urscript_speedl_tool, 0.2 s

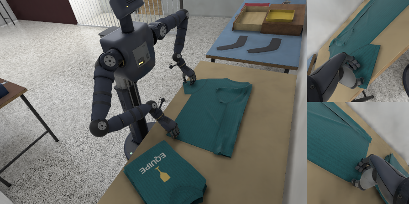R -22 926 752, 1 100 -1, 86 -1 -51, 32, tips 15 23 125, 21 71 126, 4 69 125, -12 70 121, -28 72 109. L 141 926 1232, 1 100 0, -74 1 67, 34, tips 15 -22 124, 21 -71 125, 4 -71 125, -13 -71 122, -28 -74 110. Base. Camera 942, -10 66 75, 99 15 0

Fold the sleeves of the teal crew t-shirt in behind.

speedl(in_tool([0.000, 0.012, 0.001, 0.00, 0.00, 0.00]), a=5) # right
rq_move(197) # right
set_thumb([0.000, 0.021, 0.001]) # right
set_index([0.000, -0.017, 0.002]) # right
set_middle([0.000, -0.014, 0.001]) # right
set_ring([0.000, -0.021, 0.000]) # right
set_little([0.000, -0.017, 0.000]) # right
speedl(in_tool([0.003, -0.013, 0.000, 0.00, 0.00, 0.00]), a=5) # left
rq_move(186) # left
set_thumb([-0.001, -0.015, 0.000]) # left
set_index([0.000, 0.017, 0.000]) # left
set_middle([0.000, 0.015, 0.000]) # left
set_ring([0.000, 0.026, 0.000]) # left
set_little([0.000, 0.017, 0.000]) # left
set_base([0.000, 0.000, 0.00])
